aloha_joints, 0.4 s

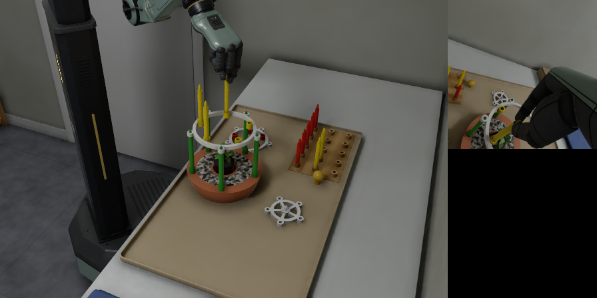R joints 81 5 121 2 -87 -2, 186 -496 309, 1 -5 -100, 21 -98 5, 0, tips 19 44 148, 22 66 150, 8 54 76, -13 51 67. Torso joints 825. Base. Camera -276 -1494 907, 33 72 -60, 91 -41 0
[1.414, 0.095, 2.117, 0.036, -1.514, -0.043, 0.00, 0.019, 0.044, 0.148, 0.022, 0.066, 0.150, 0.008, 0.054, 0.076, -0.013, 0.051, 0.067, 0.825, 0.000, 0.000, 0.000]

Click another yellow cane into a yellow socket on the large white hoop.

[1.416, 0.076, 2.078, 0.039, -1.460, -0.045, 0.00, 0.021, 0.059, 0.144, 0.024, 0.052, 0.145, 0.008, 0.054, 0.075, -0.013, 0.052, 0.067, 0.825, 0.000, 0.000, -0.001]
